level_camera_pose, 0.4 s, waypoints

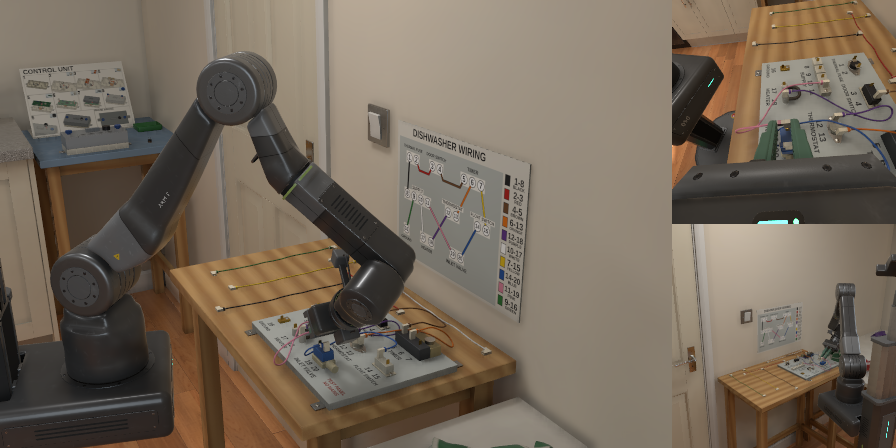R -35 641 1234, -37 63 69, 89 1 46, 17. Base. Camera 723, 0 34 94, 100 1 0
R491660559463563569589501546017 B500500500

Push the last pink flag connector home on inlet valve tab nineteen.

R491663559464563569589501545000
